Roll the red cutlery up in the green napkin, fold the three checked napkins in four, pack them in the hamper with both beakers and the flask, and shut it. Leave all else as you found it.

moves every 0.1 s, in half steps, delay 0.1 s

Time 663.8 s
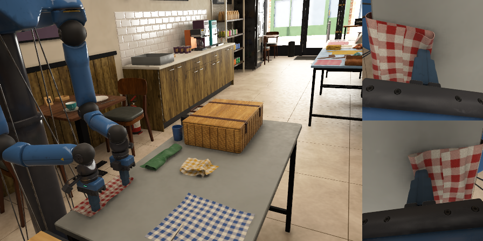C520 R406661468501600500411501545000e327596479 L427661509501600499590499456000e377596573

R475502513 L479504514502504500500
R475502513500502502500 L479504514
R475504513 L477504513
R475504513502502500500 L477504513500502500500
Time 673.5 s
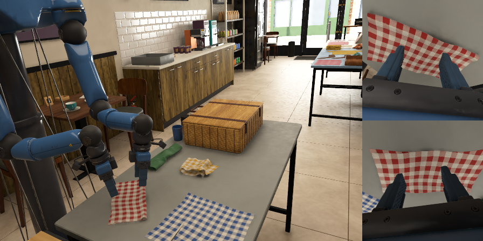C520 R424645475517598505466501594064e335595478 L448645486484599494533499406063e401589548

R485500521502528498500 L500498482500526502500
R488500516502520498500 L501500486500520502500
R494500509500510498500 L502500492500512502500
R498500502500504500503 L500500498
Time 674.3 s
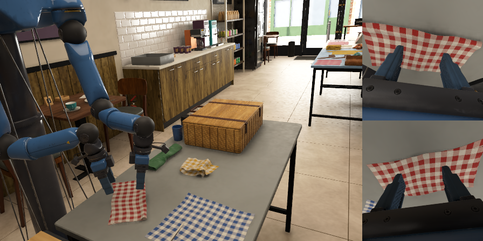C520 R421645479519598503485500599067e330596479 L448645483481598496515499401066e405587543

hold
R502508500 L498508500500500498500
R503516503 L498516500
R505522505500502502500 L496524501500502498500
R507526504 L496528501
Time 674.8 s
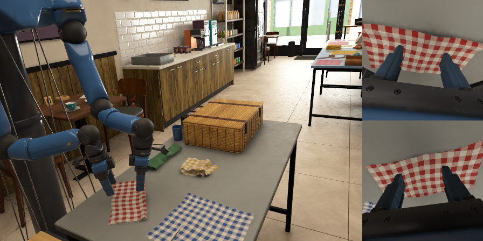C520 R421648479519598503485500599067e331596479 L448648483482598497515499401066e404587543

R509528504500502502500 L498528502499502496500
R509528504499502504500 L498528500
R507526504 L496526499500502498500
R503522503500502502500 L498522500500502498500
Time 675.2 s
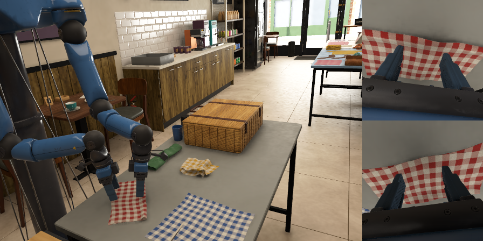C520 R424654480516599502487500599067e334596479 L447654483484599497513499401066e403587544

R502520502 L500520500
R500518500 L498518500
R500516500 L498516500
R500514500 L500514500
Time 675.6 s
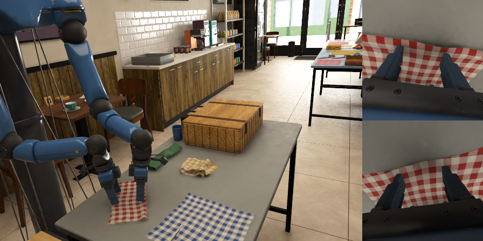C520 R424659480516599502488500599067e335595479 L447658483485599497513499401066e403587543

R500512500 L500512500
R500512500 L500510500
L500506500
hold
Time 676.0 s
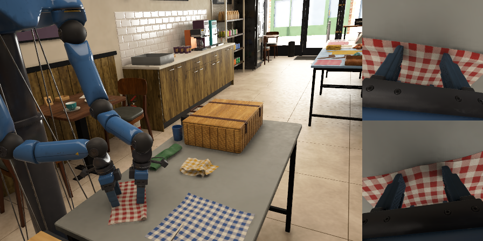C520 R424661480516599502488500599067e335595479 L447661483485599497513499401066e404587543

hold
R500506500500500500495 L500502500500500500495
hold
R498506500500500500495
R498506500500500500497
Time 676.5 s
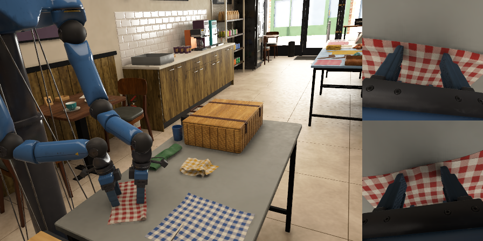C520 R424661480516599502488500599062e335595479 L447661483485599497513499401061e404587543

hold
hold
hold
hold
R500506500500500502495 L500502500500500500493
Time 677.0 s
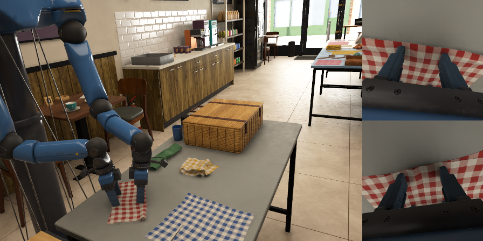C520 R424661480516599502488500599059e335595479 L447661483485599497513499401061e404587543

hold
R498506500500500500497
hold
hold
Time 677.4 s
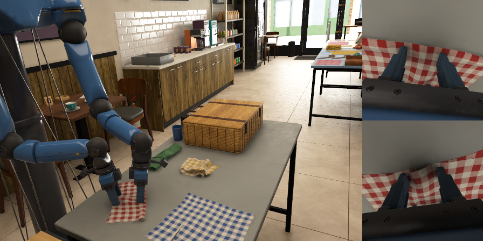C520 R424661480516599502488500599052e335595479 L447661483485599497513499401054e404587543

hold
hold
hold
R498506500500500500503
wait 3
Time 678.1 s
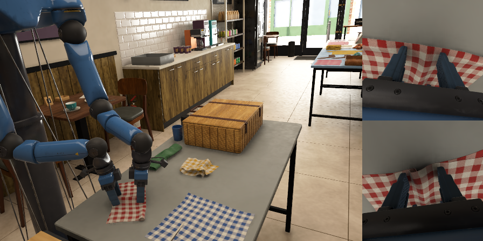C520 R424661480516599502488500599054e335595479 L447661483485599497513499401054e404587543

R498506500500500502497
hold
R498506500500500500500
R498506500500500500496
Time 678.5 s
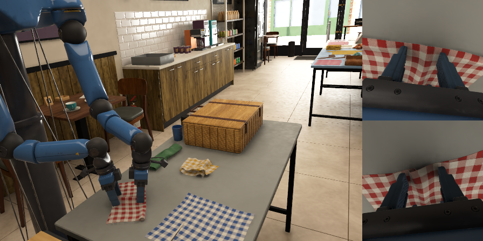C520 R424661480516599502488500599055e335595479 L447661483485599497513499401054e404587543

hold
R498506500500500500503
hold
hold
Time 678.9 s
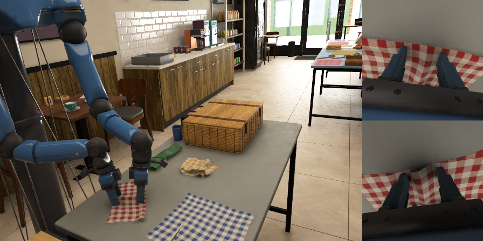C520 R424661480516599502488500599052e335595479 L447661483485599497513499401054e404587543

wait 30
R498506500500500502492 L500502500500500502492
hold
R498506500500500500500
hold
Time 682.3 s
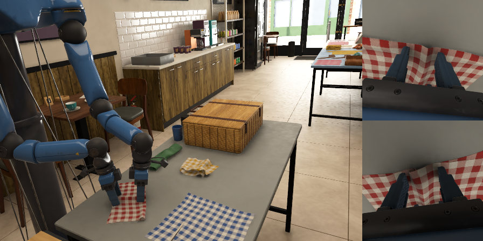C520 R424661480516599502488500599053e335595479 L447661483485599497513499401046e404587543

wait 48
R498506500500500500490 L500502500500500500490
R498506500500500500490 L500502500500500500490
R498506500500500502490 L500502500498500500490
hold
L500502498500500500494
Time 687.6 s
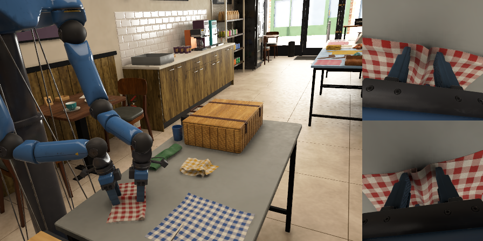C520 R424661480516599502488500599046e335595479 L447661483485599497513499401036e404587543

R498506498500500500494
hold
L500502500
hold
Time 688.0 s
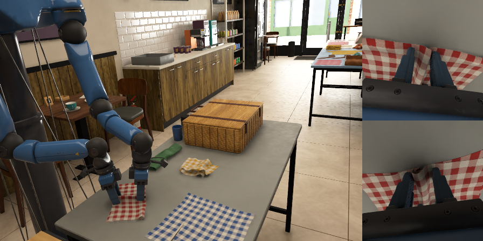C520 R424661480516599502488500599034e335595479 L447661483485599497513499401030e404587543

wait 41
R498506500500500500490 L500502500500500500490
R498506500500500500490 L500502500500500500490
R498506500500500500490 L500502500500500502490
R498506500500500500490
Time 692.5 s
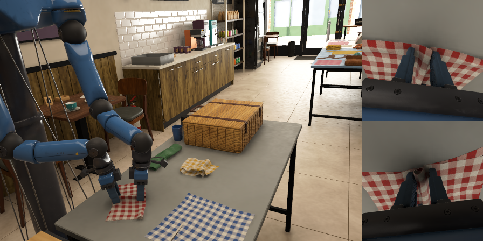C520 R424661480516599502488500599020e335595479 L447661483485599497513499401030e404587543

L500502500500500500490
hold
hold
hold
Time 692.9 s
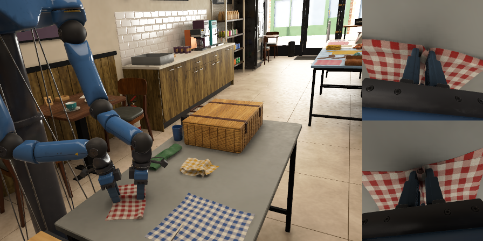C520 R424661480516599502488500599016e335595479 L447661483485599497513499401015e404587543

R498506500500500502492 L502502498500500500492
R498506500500500502492 L502502498500500500492
R498506500500500500495 L500504500500500500495
hold
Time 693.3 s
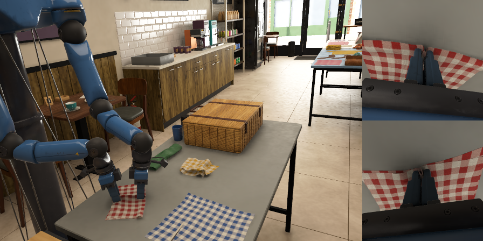C520 R424661480516599502488500599003e335595479 L447661483485599497513499401008e404587543

hold
hold
hold
R498506500500500502490
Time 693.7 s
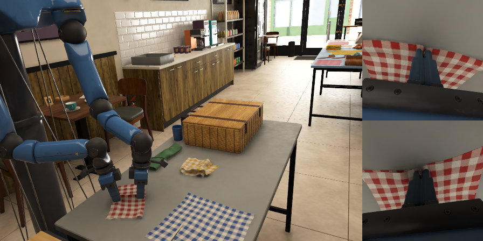C520 R424661480516599502488500599003e335595479 L447661483485599497513499401003e404587543

hold
hold
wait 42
R498492500 L502492502
R498480500 L502478502
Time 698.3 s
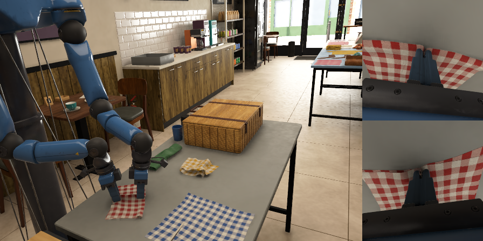C520 R424661480516599502488500599003e335595479 L447661483485599497513499401003e404587543

R500470500 L502466498
R498462500 L500462500
R498460502 L500460502
R498460502500498500500 L499460506
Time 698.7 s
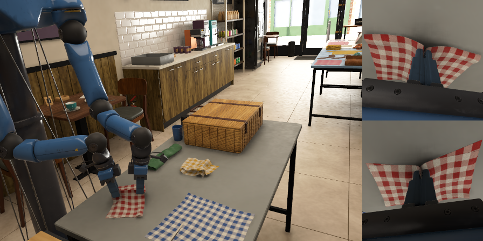C520 R424654480516599502488500599003e335595479 L447653483485599497513499401003e403588544

R497460503498496500500 L498460508498496500500
R494460507498494500500 L498460512498494500500
R493462513498490500500 L494460519498492500500
R492462517496488499500 L492460527496488499500
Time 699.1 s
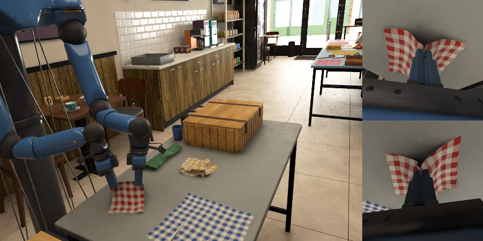C520 R423645481516599502484501599003e334596479 L446645485485599495516498401003e400589548

R492462519496486499500 L491462533496484499500
R489464522496484501500 L488466536496484499500
R488468526496482501500 L485470540496482499500
R488470528496480499500 L484472546496478499500
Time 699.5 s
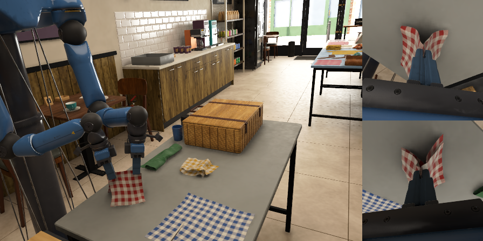C520 R422637485517599500475504597003e334596480 L444637491486599491525495403003e397592553

R483476531496478499500 L479476549498478500500
R482482535496476499500 L474484554498476500500
R480490539498474500500 L473492558498474500500
R479496541500474500500 L471496559500476500500
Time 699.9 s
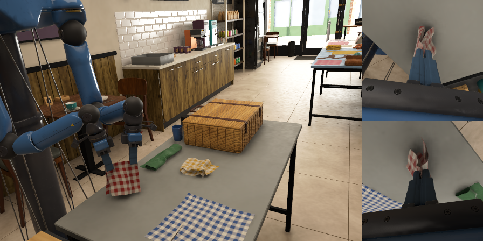C520 R419632492517598500459507591003e332596480 L439632502489598486541492409003e389595562

R479498541500476500500 L471500559502476500500
R479500541500476500500 L469502559502476500500
R481502541500476500500 L470502557500476500500
R481502541502474500500 L470502557500474500500
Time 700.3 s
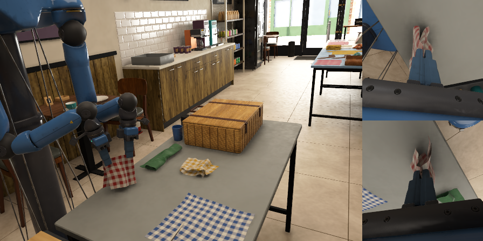C520 R414632501517598503442508581003e330596480 L433632515491598484558492419003e378596572

R481500543502474500500 L467504558502474500500
R481500543500476500500 L467504558502476500500
R481502543500476500500 L468502557500476500500
R481502543500474502500 L468502557500474500500
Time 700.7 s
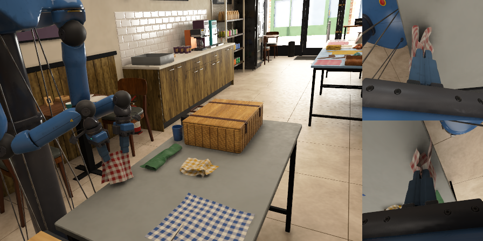C520 R410632511516598506428508569003e328596480 L426632527494598483572492431003e365595581

R481502541500474502500 L468502555502476500500
R483500539500476500500 L468502553502478500500
R489500532500482500500 L475502542500482500500
R493500523500488500500 L484502529500486498500
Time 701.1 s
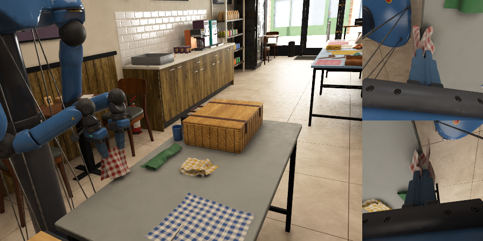C520 R406632520515599509416508554003e328596481 L418632540497598482584492446003e351591587

R496500511502494500500 L493502515
R500500502 L499500504502498500500
R502500498500500500500
hold
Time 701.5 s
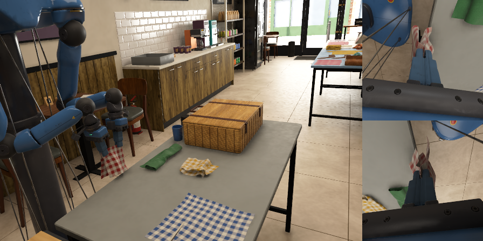C520 R405632524514598510413507549003e329596481 L416633543499598482587492452003e346589588

hold
hold
hold
hold
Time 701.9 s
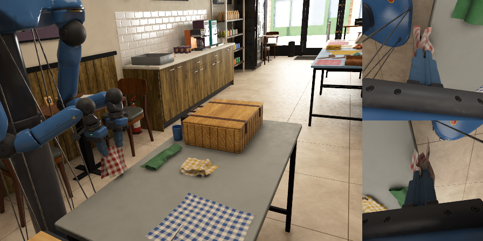C520 R405632523514598510413507549003e329596481 L416633543499598482587492452003e346589588

L500500500
hold
hold
hold
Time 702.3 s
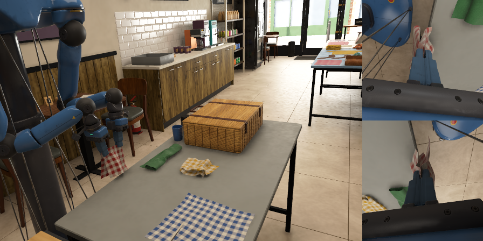C520 R405632523514598510413507549003e329596481 L416633543499598482587492452003e346589588

hold
hold
hold
hold
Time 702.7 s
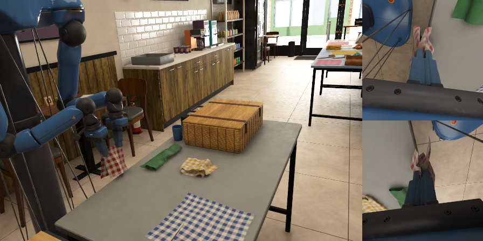C520 R405632523514598510413507549003e329596481 L416633543499598482587492452003e346589588

hold
R491500504 L491502506
R482504508 L483506511
R478510510 L479510512
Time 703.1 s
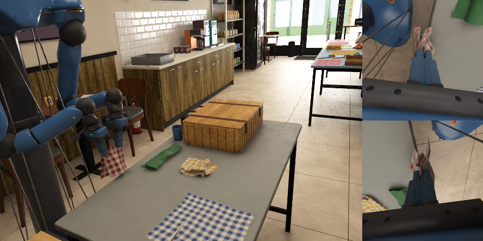C520 R404633524514599510413507549003e329596481 L415633544499598482587492452003e345589589

R480518508502500502500 L481516510502500502500
R487526505501500504500 L488526508
R495532503503500505500 L495534503503500505500
R498536502503500505500 L500538502503500505500
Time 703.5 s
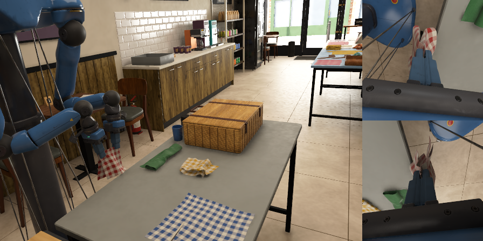C520 R400636526513599511413506549003e326596480 L411637546498598482587493451003e341587590

R500538500503500505500 L502538500503500505500
R500536498503500505500 L500534500503500505500
R501532496503500507500 L502532498505500505500
R505530495503500507500 L505530497505500507500
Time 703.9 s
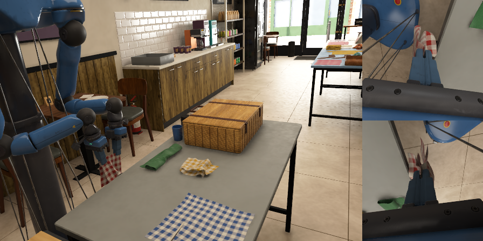C520 R400645526509599513413501549003e326596480 L411645546494599484587498451003e343588589

R509526494505500507500 L509526496505500507500
R511522494505500507500 L511522494505500507500
R511516494503500507500 L511516494503500505500
R505508495 L507508497502500502500
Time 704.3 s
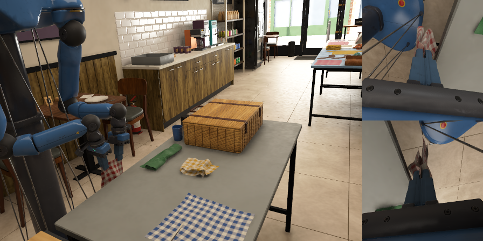C520 R402651525504599516413495549003e328596481 L413651545488599488587504451003e348590587

R500502498 L502502500
hold
hold
hold
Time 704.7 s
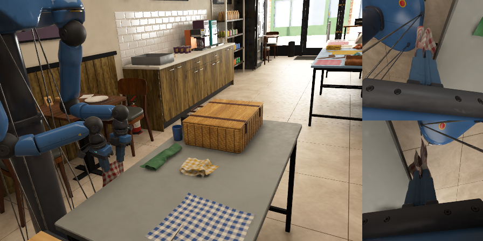C520 R403652525502599517413494549003e329596481 L414652544487598488587506451003e350591586

hold
hold
hold
hold
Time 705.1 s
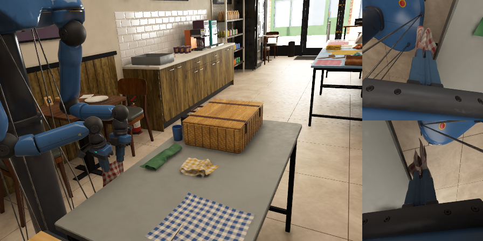C520 R403652525502599517413494549003e329596481 L414652544487598488587506451003e350591586

hold
hold
hold
hold
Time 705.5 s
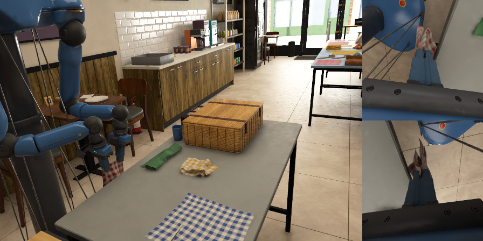C520 R403652525502599517413494549003e329596481 L414652544487598488587506451003e350591586

hold
hold
hold
R509502494502500502500 L509502496503500503500
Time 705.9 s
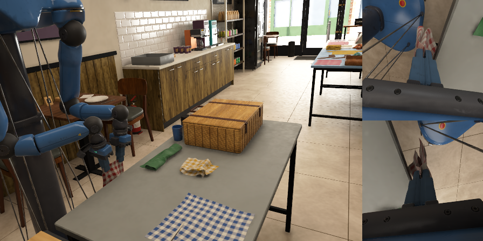C520 R403652525502599517413494549003e329596481 L414652544487598488587506451003e350591586

R521504488505500507500 L521506490505500507500
R528506483504500509500 L528508485504500509500
R530506482504500509500 L532506482504500509500
R530506482504500509500 L532506482506500509500
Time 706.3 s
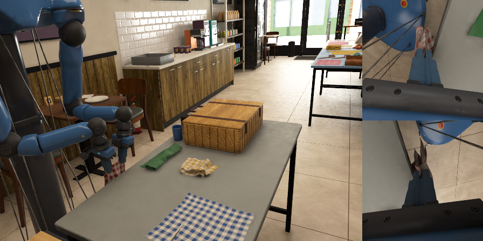C520 R407653522498598519413489549003e333596482 L417653542483598491587511451003e356593583

R530504482504500509500 L532504484506500509500
R530502482506500509500 L532502482506500509500
R533502480506500509500 L532502482506500509500
R535502481506500511500 L534502483506500509500
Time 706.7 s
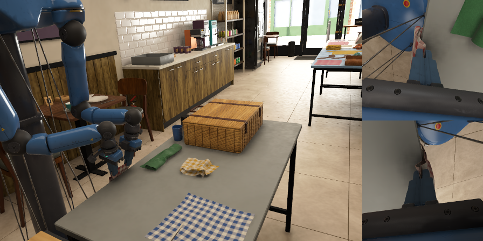C520 R414654519491597523415480548003e342594484 L425654538475597495586519452003e368595578

R533502480506500511500 L534502483506500509500
R533504480506500509500 L532504482506500509500
R530504482504500509500 L530504482506500509500
R528504483504500509500 L530504484506500509500
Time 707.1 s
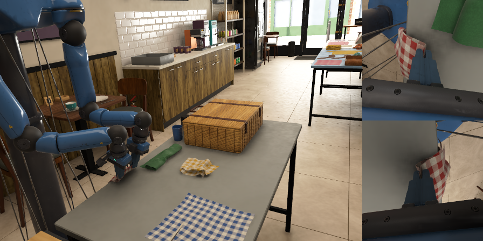C520 R421655514483594528417471547003e353592484 L432655534468595499584528453003e380596572

R528504483505500507500 L530506486504500509500
R528506485503500507500 L528506485505500507500
R528506485503500507500 L525506487505500507500
R526506485505500507500 L525506487505500507500
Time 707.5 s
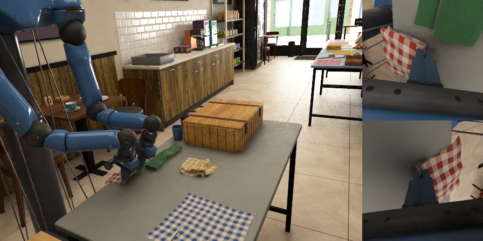C520 R427656511477592531419464546003e363588483 L438656531461592503582536454003e391595566

R524506485505500507500 L525506487505500507500
R523506487503500507500 L525506487503502505500
R521506486503500507500 L523506488503502505500
R521506488503500507500 L521506490505500507500
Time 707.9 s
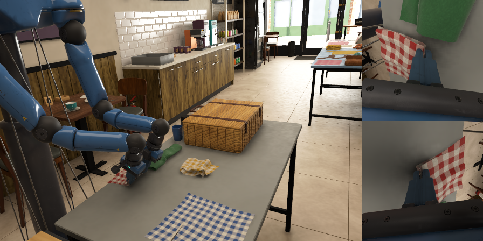C520 R433658508472590534421458545003e373582482 L444658527456590506579541455003e400592561

R519508490503500507500 L519508490505500507500
R519508490503498507500 L518508492503500505500
R514504491503500505500 L514506493503500505500
R507500495502500502500 L509504496502500502490
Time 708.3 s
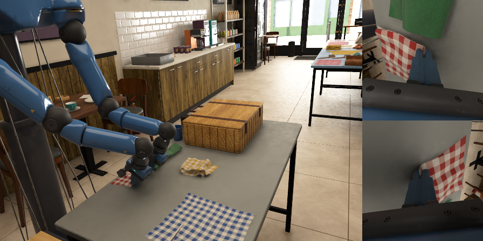C520 R437660505467587536423453543003e385573481 L448660525452587508577547456003e408589557

hold
hold
R500500498
hold
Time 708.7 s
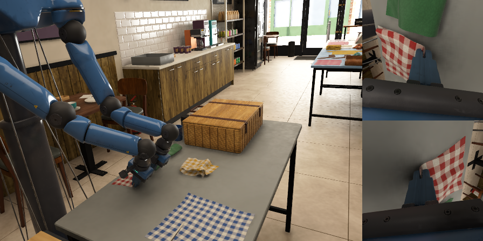C520 R438660505466587537423452543003e388570481 L449660525450586509576548457003e411588555

hold
R500500500
hold
hold
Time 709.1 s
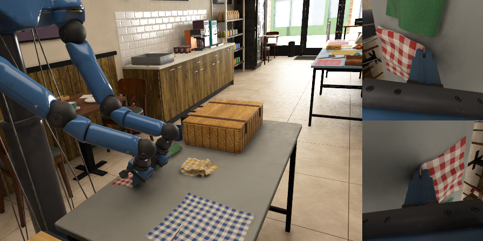C520 R438660505466587537423452543003e388570481 L449660524450586509576548457003e411588555

R505498497495500493500 L502500498496500491500
R509498494493500486500 L509500496491500484500
R509498494492500482500 L509500496490500481500
R510496492490500481500 L511498494490500479500
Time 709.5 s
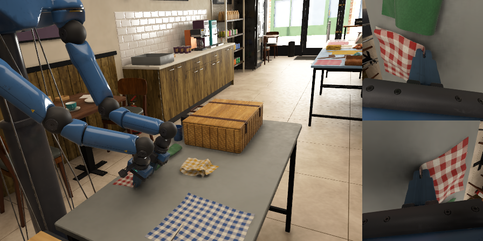C520 R440660504472590534420459544003e384574481 L451659524457590505579541455003e408589557

R509496494489500483500 L509498494490500479500
R509496496491500486500 L509500496491500484500
R507498497496500491500
L502500500
